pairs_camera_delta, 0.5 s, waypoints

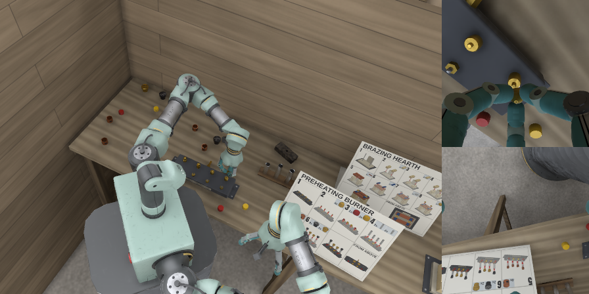R 147 323 1114, -10 58 81, -34 -79 52, 142, tips 0 -82 147, 71 41 147, -71 41 147. L 31 106 1515, -14 62 77, 62 -55 56, 8, tips 0 14 146, 10 -5 146, -11 -5 146. Base. Camera 2232, 10 -58 -81

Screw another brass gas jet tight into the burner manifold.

R: position x=+0 y=+0 z=+0 | L: position x=-2 y=+8 z=+1 rotation rx=+0.2 ry=-3.1 rz=-4.0 grip=-8 thumb thumb_x=+0 thumb_y=-6 thumb_z=-3 index index_x=-10 index_y=+5 index_z=-5 middle middle_x=+9 middle_y=+6 middle_z=-5 | base forward=+0 left=+0 turn_left=+0.0
